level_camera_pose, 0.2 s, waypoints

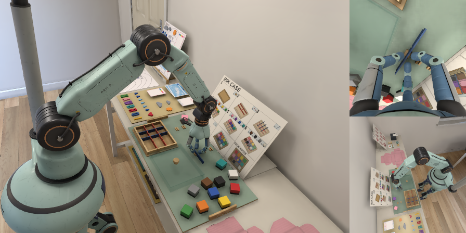R 130 798 848, -4 100 -2, 90 5 43, 19, tips 0 -18 147, 15 8 146, -15 9 147. Base. Camera 836, 2 59 81, 100 -4 0
R533699462496600498590505543019t500500500i500500500m500500500 B500500500

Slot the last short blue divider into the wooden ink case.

R533701462496600498590504544010t500505500i497498501m504497500
